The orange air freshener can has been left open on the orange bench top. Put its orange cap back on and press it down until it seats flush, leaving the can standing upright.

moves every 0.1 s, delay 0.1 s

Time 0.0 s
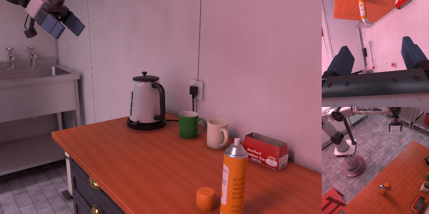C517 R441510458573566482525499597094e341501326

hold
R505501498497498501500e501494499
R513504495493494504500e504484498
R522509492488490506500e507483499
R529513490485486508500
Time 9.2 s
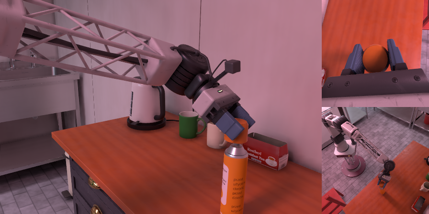C517 R547562401562558447436500423045e395499335

R500512500500500500507
R500508500500500500507
R500504500500500500507
R500501500500500500507
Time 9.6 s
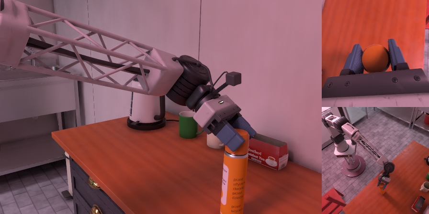C517 R547566401563558447436500423048e395500335

R500501500500500500507
hold
R500501500500500500507
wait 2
R500502500500500500504
R500503500
R500505500
R500507500
R500509500500500501500
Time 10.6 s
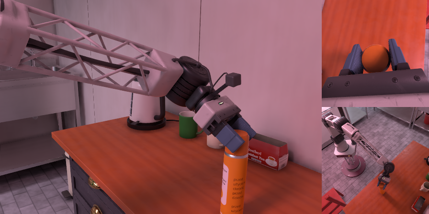C517 R547566401563558447436500423049e395500335

R500512500
R501512500500500501500
R501513500
hold
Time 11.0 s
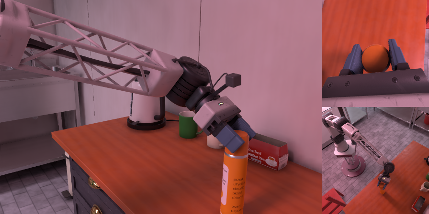C517 R547567401562558447436500423049e396500336

hold
R500509499e500506500
R500504499500500500500
R500500500
R500497500500500500500
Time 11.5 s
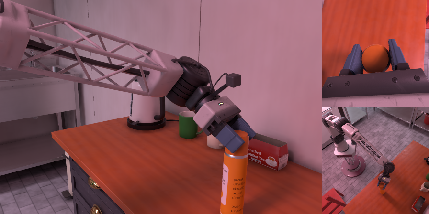C517 R547567401562558447436500423049e395501335

R500496500
hold
hold
hold
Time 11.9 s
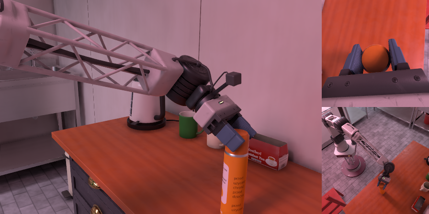C517 R547566401562558447436500423049e395501335

R500501500
R500504500
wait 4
R500501500500500500540
R500501500500500500540
R500501500500500500540
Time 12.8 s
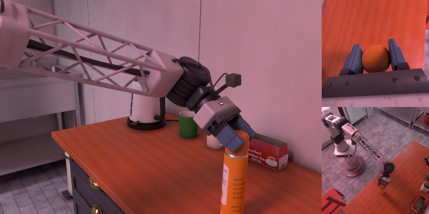C517 R547567401562558447436500423049e395501335

R500501500500500500540
R500501500500500500540
R500500500500500500535
R500500500
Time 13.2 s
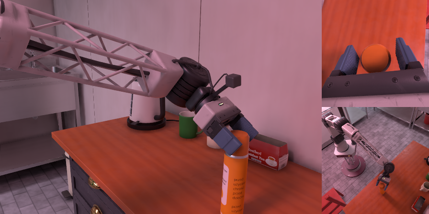C517 R547567401562558447436500423087e395501335

hold
hold
hold
R497496502
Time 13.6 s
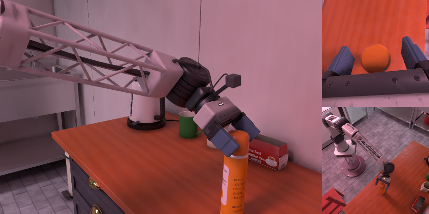C517 R547567401562558447436500423093e395501335

R492488507
R486480512
R481475516
R477472520
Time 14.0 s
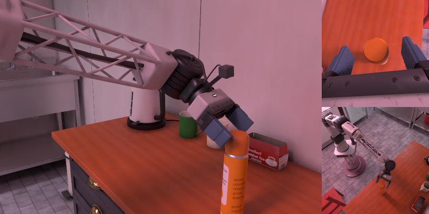C517 R542560406562558447436500423093e392498336

R472471524e484491504
R471474525
R473478523
R476482520
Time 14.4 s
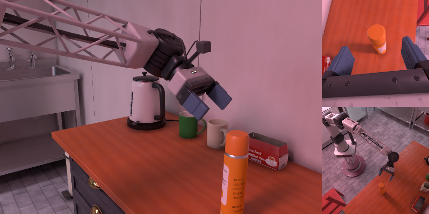C517 R530549416562558447436500423093e385494338

R481486516
R488491510
R495496504
hold
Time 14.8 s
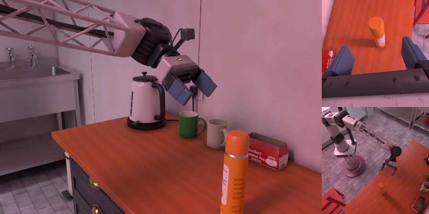C517 R525544420562558447436500423093e382492339

hold
hold
hold
R500500500
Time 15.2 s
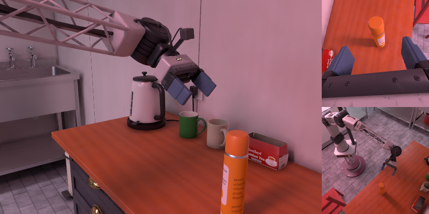C517 R525544421562558447436500423093e382492339

hold
hold
hold
hold
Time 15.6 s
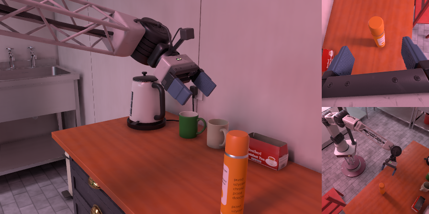C517 R525544421562558447436500424093e382492339

done
